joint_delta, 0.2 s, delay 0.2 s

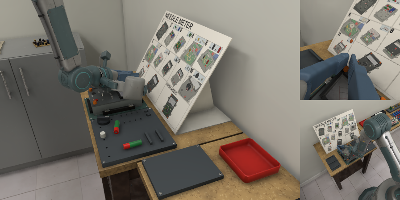R joints 13 51 122 151 64 3, 677 -41 52, 92 23 -33, 25 -97 1, 5. Torso joints 162. Base. Camera 282 -766 431, 46 73 -50, 84 -55 -3

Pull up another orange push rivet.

R500505498501503498495 B500500500
